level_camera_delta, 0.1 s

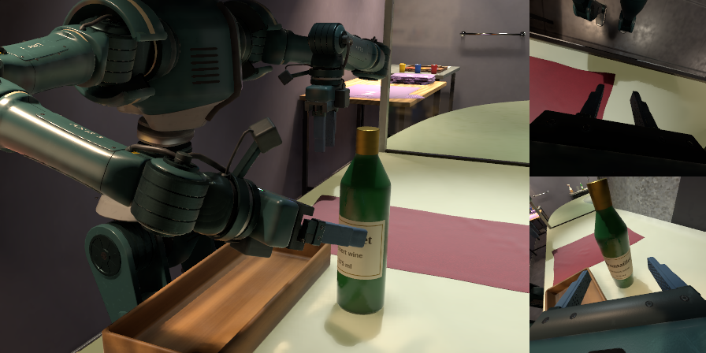R 67 236 638, 76 34 56, 60 -1 -80, 99. L 122 253 1157, 0 100 0, 44 0 90, 46. Base. Camera 363, 0 27 96, 100 0 0

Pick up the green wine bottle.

R527511520500500500491 L500500500500500500500 B500500500
